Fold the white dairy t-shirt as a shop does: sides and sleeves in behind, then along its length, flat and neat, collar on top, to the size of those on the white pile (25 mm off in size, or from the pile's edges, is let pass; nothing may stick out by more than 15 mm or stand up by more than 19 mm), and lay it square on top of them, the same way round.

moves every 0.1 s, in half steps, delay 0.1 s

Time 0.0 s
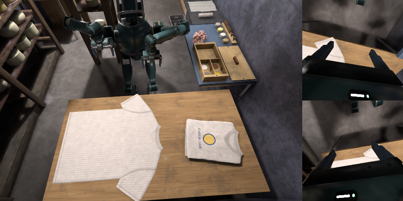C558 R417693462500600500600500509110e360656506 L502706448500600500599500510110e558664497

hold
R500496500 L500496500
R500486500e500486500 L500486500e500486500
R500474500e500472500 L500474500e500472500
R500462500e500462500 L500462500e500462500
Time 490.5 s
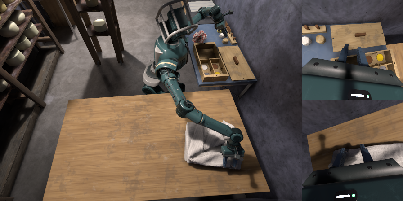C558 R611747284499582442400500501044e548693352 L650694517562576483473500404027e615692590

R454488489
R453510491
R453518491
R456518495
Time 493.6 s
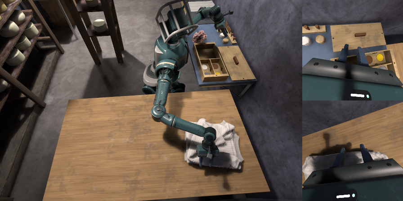C558 R576746285499581442400500501044e510704351 L650694517562576483473500404027e616692590

R501524516
R502516510
R502512510
R501512507
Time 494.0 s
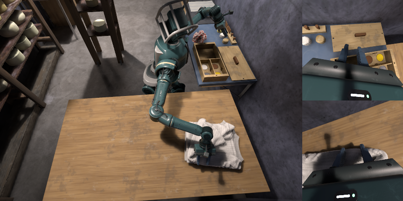C558 R575750288499581442400500501044e508705352 L650694517562576483473500404027e616692590

R502512505
R501512503
R501510503
R501508503
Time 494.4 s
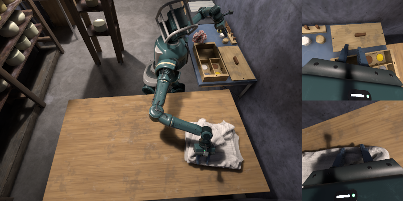C558 R575753289499581442400500502044e508705352 L650694517562576483473500404027e616692590

R499506502
hold
hold
hold
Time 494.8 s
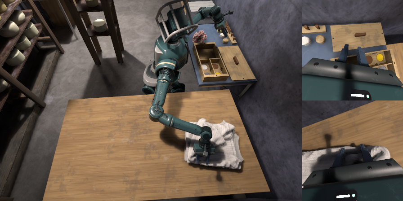C558 R575754290499581442400500502044e508705352 L650694517562576483473500404027e616692590

hold
R500480500
R503458504
R516450514
R530454525
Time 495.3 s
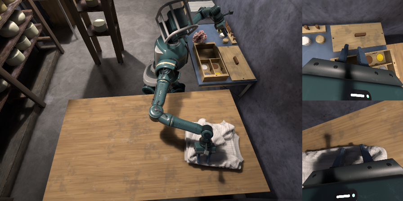C558 R575748290499581442400500502044e508705352 L650694517562576483473500404027e616692590

R536456532
R535458534
R536456532
R534460531
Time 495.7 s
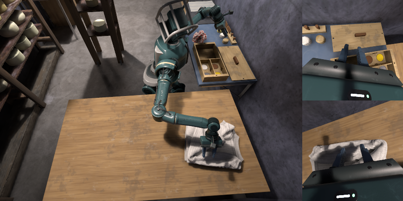C558 R583738297499581442400500502044e512702351 L650694517562576483473500404027e616692590

R522476519
hold
hold
hold
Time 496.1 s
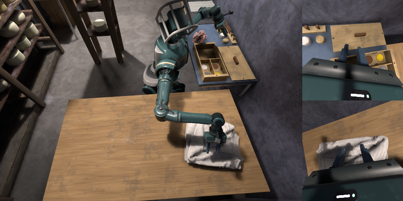C558 R587734301499581442400500502044e516700350 L650694517562576483473500404027e616692590

R519500498
R538500494
R557500492
R562500490e560470500
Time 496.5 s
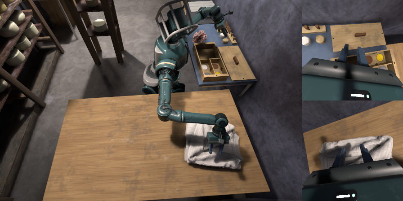C558 R592734299499581442400500502044e520698350 L650694517562576483473500404027e615692590

R558500490e556470502
R548498492
R528500498
hold
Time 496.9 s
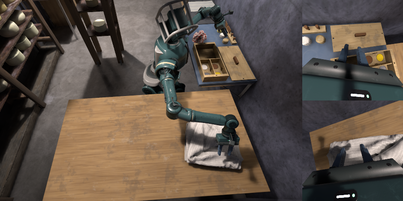C558 R604734298498581442400499502044e532692350 L650694517562576483473500404027e616692590

hold
R530512488498498499497
R562526476500498500489
R575532473500500500500
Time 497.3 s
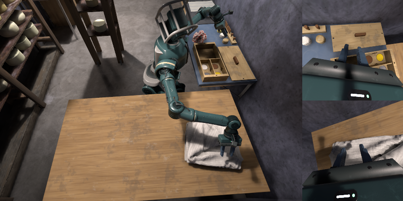C558 R608736296499581442400500501037e536692350 L649694517562576483473500404027e616692590

R573530472501500498491
R573530472
R567530474500500500491
R542532487
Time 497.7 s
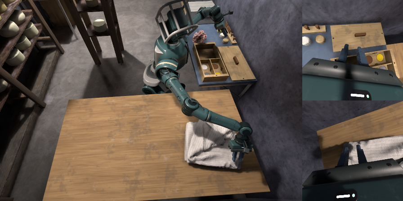C558 R624743289499582442400500501020e556693355 L650694517562576483473500404027e616692590

R514532498
R499532502
R499530502
R499524502
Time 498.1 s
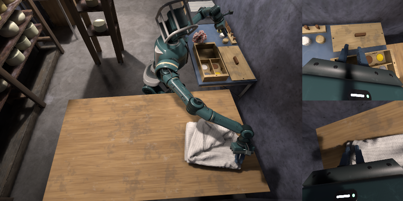C558 R627749289499581442400500501015e564697358 L650694517562576483473500404027e616692590

R499516502
R499514502
R499514502
hold
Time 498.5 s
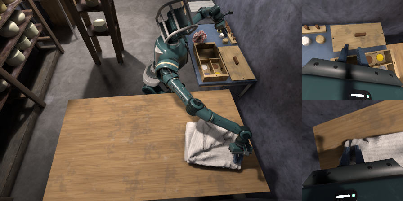C558 R627753289499581442400500501015e564698358 L650694517562576483473500404027e616692590

hold
R500506500500500500500
hold
hold
R500480500
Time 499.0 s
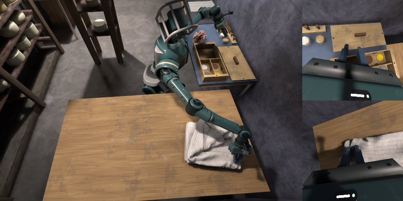C558 R627753289499581441400500501015e563698358 L650694517562576482473500404027e616692590

R496456505502500501504
R482444529
R466442557500500500504e430462476
R460446570e426466478
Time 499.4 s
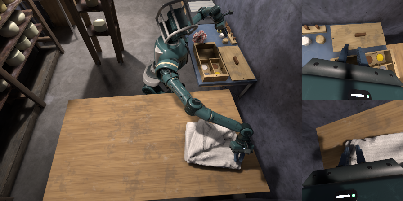C558 R626746292499581442400500501019e559695356 L650694517562576483473500404027e616692590

R460448572500500500504e433476484
R460448570
R460450572502502501505
R464468571504504502500
